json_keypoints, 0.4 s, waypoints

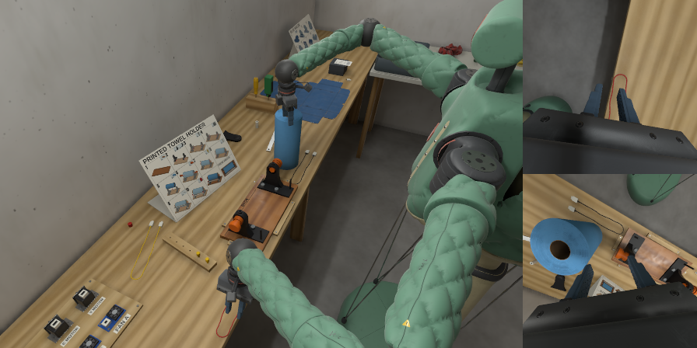R 691 -136 329, -6 -5 -100, -65 76 0, 62. L 552 610 124, 0 34 -94, 100 0 0, 28. Base. Camera 272 1005 1098, 32 -67 -67, -90 -43 -1
{"right": {"points": [697.2, -130.0, 448.4, 717.2, -167.6, 328.9, 664.0, -104.5, 328.6]}, "left": {"points": [552.4, 569.1, 236.7, 576.2, 609.7, 123.8, 528.6, 609.6, 123.8]}, "base": [0.0, 0.0, 0.000]}

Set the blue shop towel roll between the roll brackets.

{"right": {"points": [713.0, -200.1, 448.1, 733.3, -236.3, 328.2, 692.8, -164.4, 328.0]}, "left": {"points": [552.9, 569.5, 236.6, 576.8, 610.0, 123.7, 529.2, 610.0, 123.6]}}
